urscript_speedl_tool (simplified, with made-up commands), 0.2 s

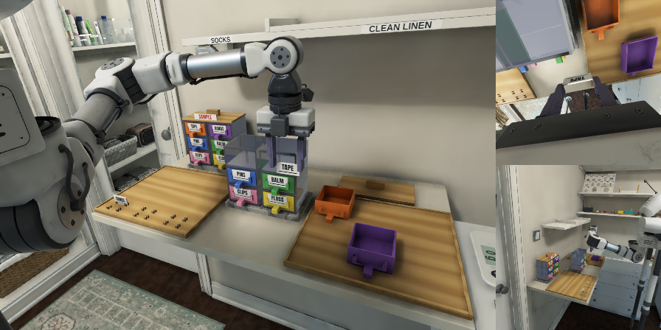R 65 269 580, 0 100 0, 89 0 -45, 53. Base. Camera 456, -3 42 91, 100 8 0

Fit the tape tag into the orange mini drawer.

speedl(in_tool([0.109, 0.155, 0.134, 0.00, 0.00, 0.00]), a=5)
rq_move(143)
set_base([0.000, 0.000, 0.00])
